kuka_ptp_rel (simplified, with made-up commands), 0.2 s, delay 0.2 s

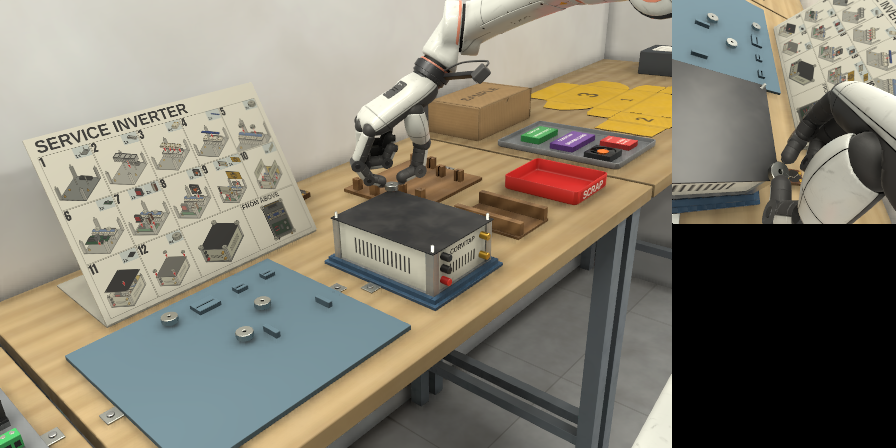R joints 23 30 80 20 79 -115, 688 -111 86, 2 3 -100, 59 81 4, 6, tips 24 46 155, 25 86 157, 9 61 106, -14 57 94, -31 55 85. Torso joints 425. Base. Camera 58 753 512, 60 -68 -42, -77 -64 -7

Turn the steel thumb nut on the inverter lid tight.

GRIP(0.0)
SET_thumb({thumb_x 1.4, thumb_y 16.2, thumb_z -6.4})
SET_index({index_x 1.6, index_y -9.3, index_z -7.8})
SET_middle({middle_x 0.1, middle_y -0.2, middle_z -4.4})
SET_ring({ring_x 0.1, ring_y -0.1, ring_z -3.9})
SET_little({little_x 0.7, little_y 0.9, little_z -3.0})
